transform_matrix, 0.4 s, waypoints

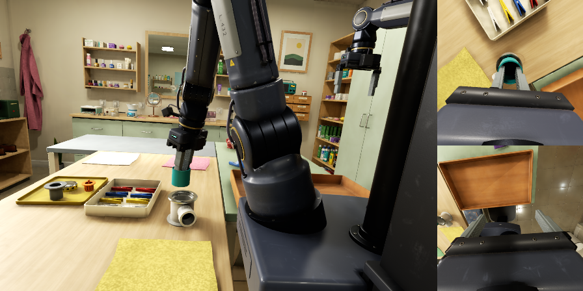R 409 -175 1232, 0 0 -100, 0 -100 0, 110. L 242 385 973, 12 17 -98, 82 -57 0, 23. Base. Camera -385 312 1184, 98 -4 -21, -3 -100 7
right matrix: 1.000 0.000 -0.002 0.409 0.000 -1.000 0.000 -0.175 -0.002 0.000 -1.000 1.232; gripper: 0.110
left matrix: 0.563 0.818 0.116 0.242 0.801 -0.575 0.169 0.385 0.205 -0.002 -0.979 0.973; gripper: 0.023
base: 0.000 0.000 0.000

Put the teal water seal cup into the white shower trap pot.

right matrix: 1.000 0.000 -0.001 0.410 0.000 -1.000 0.000 -0.175 -0.001 0.000 -1.000 1.232
left matrix: 0.563 0.819 0.113 0.236 0.802 -0.574 0.163 0.375 0.198 -0.001 -0.980 0.966; gripper: 0.025
